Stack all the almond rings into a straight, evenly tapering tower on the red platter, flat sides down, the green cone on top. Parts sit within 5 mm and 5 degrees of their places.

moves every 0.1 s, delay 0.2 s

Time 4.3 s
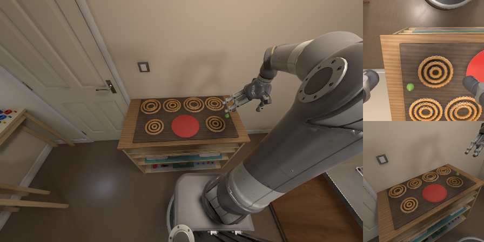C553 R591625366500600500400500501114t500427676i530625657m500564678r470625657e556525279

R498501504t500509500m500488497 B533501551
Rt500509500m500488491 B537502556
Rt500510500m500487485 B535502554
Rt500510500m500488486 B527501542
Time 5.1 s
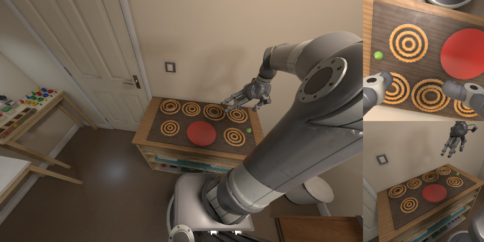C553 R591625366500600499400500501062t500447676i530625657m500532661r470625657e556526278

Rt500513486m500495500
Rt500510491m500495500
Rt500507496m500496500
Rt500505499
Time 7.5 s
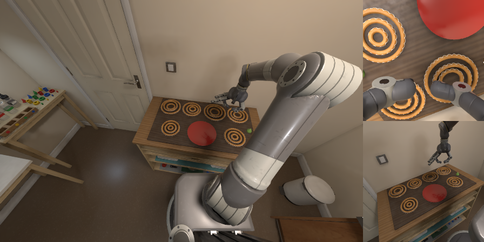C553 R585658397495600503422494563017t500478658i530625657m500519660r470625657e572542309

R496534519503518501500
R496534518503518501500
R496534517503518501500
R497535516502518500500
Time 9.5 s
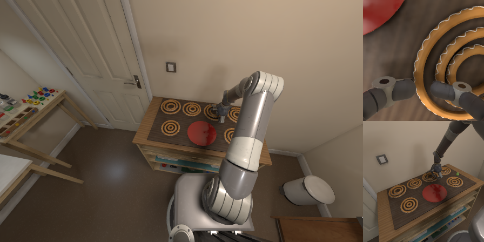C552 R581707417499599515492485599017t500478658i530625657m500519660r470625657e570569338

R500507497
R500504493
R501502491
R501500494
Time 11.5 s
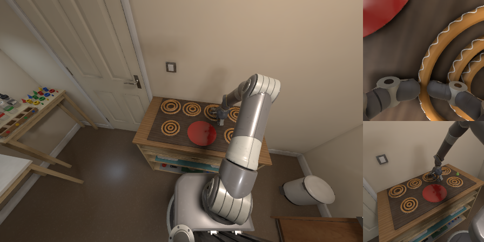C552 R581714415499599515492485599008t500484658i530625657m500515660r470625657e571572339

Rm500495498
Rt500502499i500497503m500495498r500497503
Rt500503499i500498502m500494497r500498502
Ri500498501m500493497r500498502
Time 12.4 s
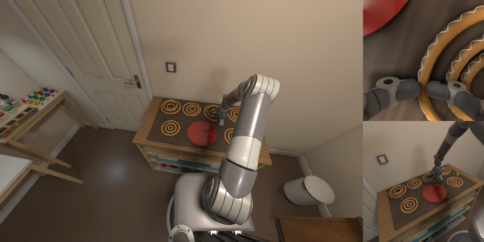C552 R581714415498599513491487599007t500483657i530614666m500513660r470618663e571573340

R500500502495500500500t500507496i500501499m500489494r500501500
R500500502494500499500
R499500502494500499500t500508495i500501500m500487493r500499500
R499501503494500499500t500509495r500496503
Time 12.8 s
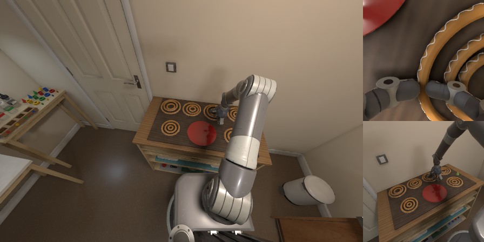C552 R581713416499600509491491599006t500483658i530612667m500512660r470613667e570574341

R500501502i500499501m500486492r500493505
R501501501496500499500t500510495i500495503m500485492r500492505
Rt500510494i500494504m500484491r500495503
Rt500511494i500494504r500494504
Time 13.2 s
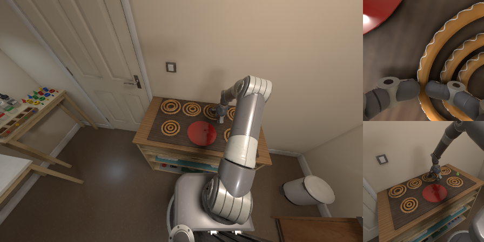C552 R581712417500600504491496600006t500483658i530614666m500512660r470614666e568576343

Ri500492505m500483490r500492505
hold
hold
R500502498t500511493i500492505r500492505
R500500499497500500500
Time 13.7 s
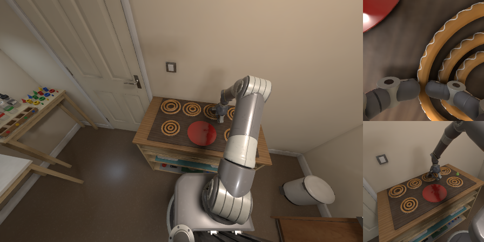C552 R581711418500600504491496599006t500484658i530611668m500512660r470611668e568576343

R500497499498500500500e503501499
R500495499499500500500i500492504r500492505e504498498
R501492499501500500500e502494496
R500489500503500501500i500494503r500496502e501490494
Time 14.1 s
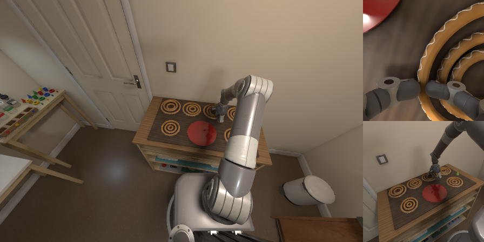C553 R581710418500600504491496599006t500484658i530606671m500512661r470606671e568575342

R500487500505500501500i500494503e502486491
R500485500506500500500e504484489
R500485499506500501500i500496502m500482489r500497501e504484488
R500485498505500501500e503484488
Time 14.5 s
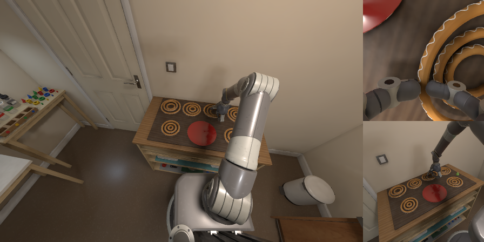C553 R581705418499599510491490599006t500484657i530598675m500513661r470600674e569571339

R496486492504500500500r500497501
R491488485t500510494r500497501
R485491475502500501500
R480495466502500501500
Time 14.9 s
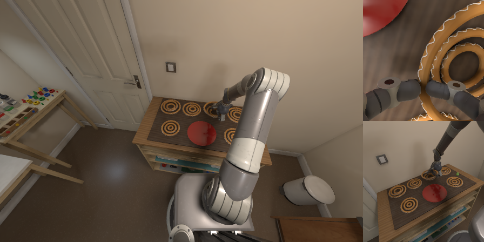C553 R579699415499599517491483598006t500484657i530595676m500513661r470597675e570564334

R477498459502500500500
R474500456
R473502455t500508496i500499500m500483489r500499500
R473503455t500506498m500484490
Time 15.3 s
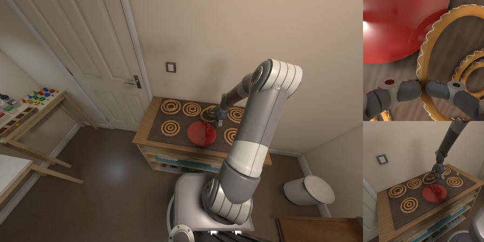C552 R570697400498598520491480598005t500485656i530595676m500513662r470595676e566553326

R473504455t500503500i500498500m500489493r500498501
R473504455t500504499i500499500r500500501
R475505457t500505498i500501500m500492495
R476506460t500506497m500492496r500501500
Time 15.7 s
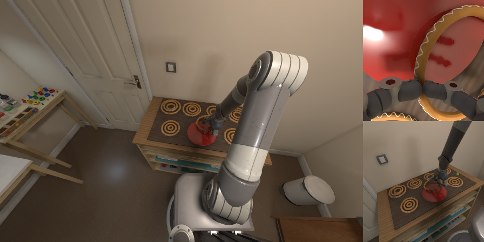C553 R558699380498598520491480598000t500487657i530593677m500506658r470594676e559545320

R480506466t500507497m500491495
R484506473t500507497m500489494
R489507482t500508496m500487493
R494507489t500509495m500486492
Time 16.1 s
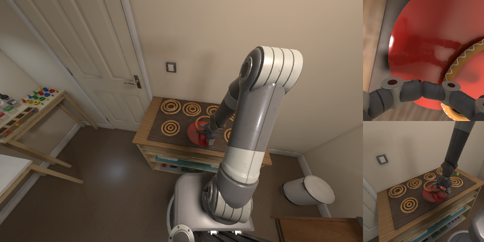C552 R548701364498598520491480597000t500488656i530595676m500506658r470595677e550540316

Rt500507496i500496501m500489493r500497501
R499501499t500503498i500492503m500494497r500494503
Rt500499500i500492503m500501500r500493503
R500500500t500498500i500504498r500503498
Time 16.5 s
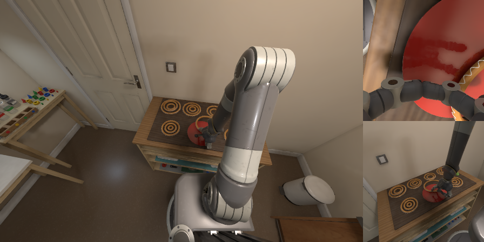C553 R546703359498598520491480598000t500488656i530592677m500506658r470593677e547541317

Rt500499500i500513494m500501500r500511494
R500498501500501500500t500499500i500515493m500501500r500514493
R499494502500503500500t500497501i500517491m500505501r500516491
R499491505499505500500t500493501i500520488m500510501r500520488
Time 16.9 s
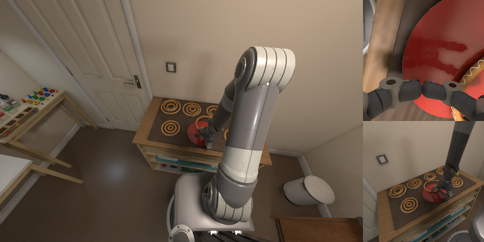C553 R546703359498598520491480598000t500486657i530596675m500508659r470596675e547541317

R500490510499507500500t500491501i500516489m500512501r500519487
R501491514498509500500i500514490m500508501r500515489
R500494518496512500500t500497500i500509493
R500496519494513500500m500501500
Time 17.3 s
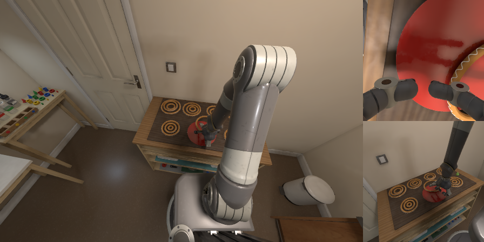C552 R545699363500598519500481598016t500480658i530617663m500518660r470619662e545539315

R500496520494514501500
R500497521494514501500m500499500
R500498520494514501500t500501500
R499500519496513501500
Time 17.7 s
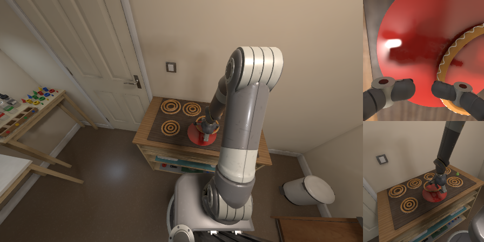C553 R546697371502599510521490597019t500478657i530625657m500520660r470625657e541541318

R500502517498510501500
R501504514499508501500
R501507509499506500500
R500507504500503500500
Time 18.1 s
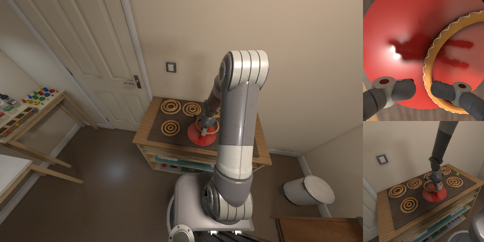C552 R546698379501600504538496592018t500478657i530624657m500519660r470625657e539545323

hold
hold
hold
hold
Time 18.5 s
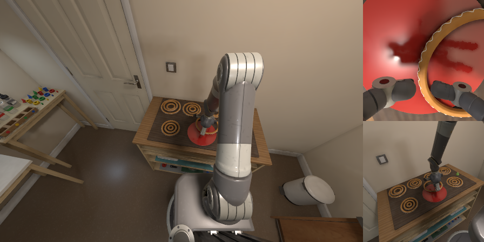C552 R546700381501600503542497591017t500479657i530624657m500519660r470625657e538547326

R500507500499500500500
R501514500498500501500
R501516500
R501513501
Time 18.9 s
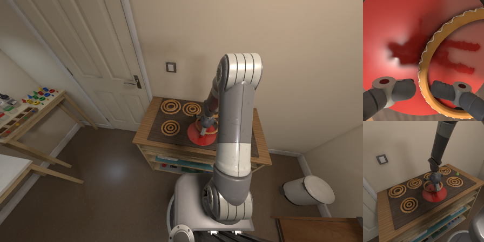C552 R546702381501600502542498591017t500479657i530624657m500519660r470625657e538548327

R499512500
R499511500
R500509500
R500506500
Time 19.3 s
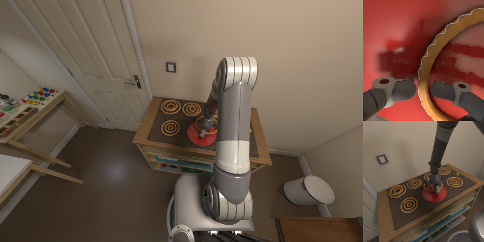C552 R546708381500600501542499591017t500479657i530624657m500519660r470625657e540552331

R500504500
hold
hold
R500500499t500504501m500496500
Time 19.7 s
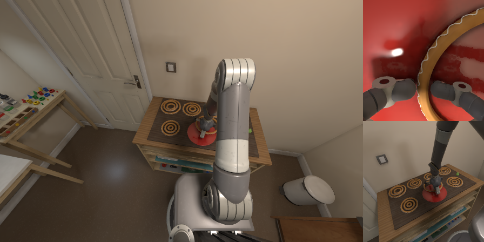C552 R546711381500600502542498591017t500479657i530624657m500519660r470625657e540554333

Rm500495500
R500500500t500504500m500495500
Rt500504500m500495500
Rt500501499m500497498
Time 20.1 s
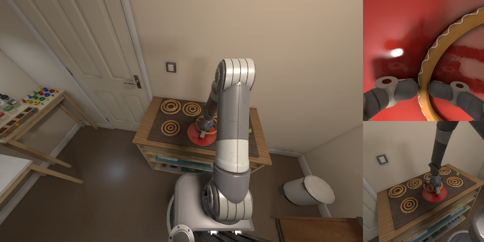C553 R546711381500600502542498591011t500481658i530624657m500516660r470625657e540554333

Rt500504497i500497502m500491495r500497503
Rt500508494i500493506m500485491r500493506
Rt500509494i500491508m500484490r500492507
Rt500510495i500493506m500484491r500492506
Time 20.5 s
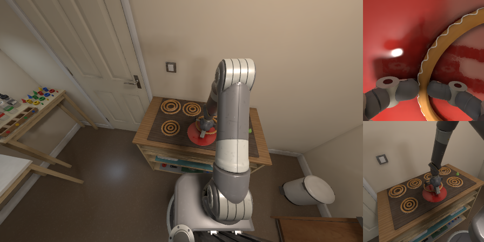C553 R546711381500600502542498591008t500483658i530621660m500514660r470623658e540554333

Ri500494504r500492506
R500500501i500495504r500492506
R500500500t500510495i500497502r500492505
hold
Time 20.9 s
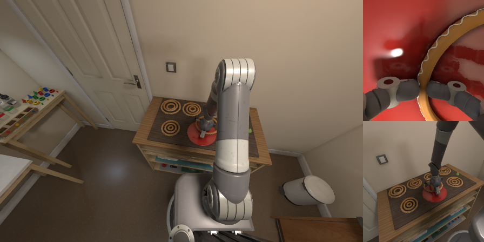C553 R546711381500600502542498591006t500483657i530610669m500513659r470613666e540554333

hold
R500500500i500497502r500493504
Rr500492505
R500501501
R500501500
